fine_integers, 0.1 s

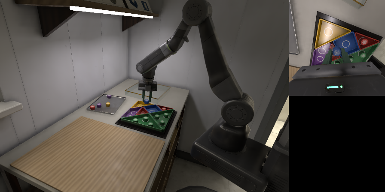R 549 47 94, 0 0 -100, -68 -73 0, 29. Base. Camera -76 727 548, 63 -66 -42, -71 -71 6
54861,4706,9355,29229,-11514,-6,2902,0,0,0

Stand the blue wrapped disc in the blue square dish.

52157,2217,7641,29201,-11509,-38,2502,-16,-16,0
